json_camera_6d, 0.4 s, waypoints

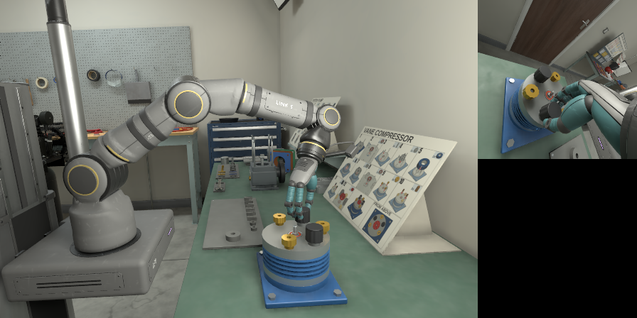R 139 113 608, 3 98 20, -70 17 -70, 29, tips 12 17 105, 21 59 106, 5 59 106. Base. Camera 368, -4 -98 -20
{"arm": {"position": [0.139, 0.113, 0.608], "rotation": [0.717, 0.117, -0.688, -0.697, 0.168, -0.697], "gripper": 0.029, "thumb": [0.012, 0.017, 0.105], "index": [0.021, 0.059, 0.106], "middle": [0.005, 0.059, 0.106]}, "base": [0.000, 0.000, 0.000]}

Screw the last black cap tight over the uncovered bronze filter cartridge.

{"arm": {"position": [0.139, 0.113, 0.609], "rotation": [0.999, -0.031, -0.017, -0.010, 0.198, -0.980], "gripper": 0.042, "thumb": [0.012, 0.013, 0.104], "index": [0.020, 0.067, 0.105], "middle": [0.005, 0.067, 0.105]}, "base": [0.000, 0.000, 0.000]}
